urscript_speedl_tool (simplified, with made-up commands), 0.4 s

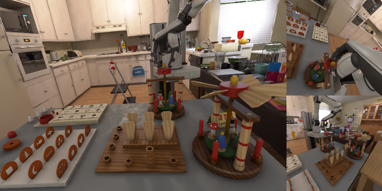R 96 108 708, -3 100 0, -87 -3 48, 33, tips 21 39 176, 34 93 178, 9 94 178, -14 57 93, -31 56 84. Base. Camera 371, -3 35 94, 100 8 0

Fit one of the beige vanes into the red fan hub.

speedl(in_tool([0.009, -0.003, -0.121, 0.22, 0.01, -0.21]), a=5)
rq_move(195)
set_thumb([0.000, 0.000, 0.000])
set_index([0.000, 0.000, 0.000])
set_middle([0.000, 0.000, 0.000])
set_ring([0.000, 0.000, 0.000])
set_little([0.000, 0.000, 0.000])
set_base([0.000, 0.000, 0.000])
